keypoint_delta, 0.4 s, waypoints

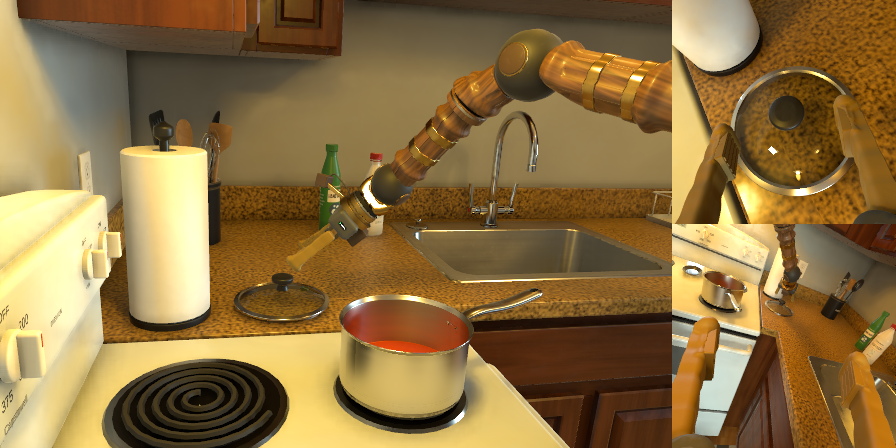R 738 116 864, -100 7 -1, -2 -14 99, 100. L -49 301 917, -74 67 11, 15 0 99, 80. Camera 407, 1 26 97, 100 -4 0

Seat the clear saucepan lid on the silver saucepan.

R500500500500500500500500500 L474534505498500487502500513
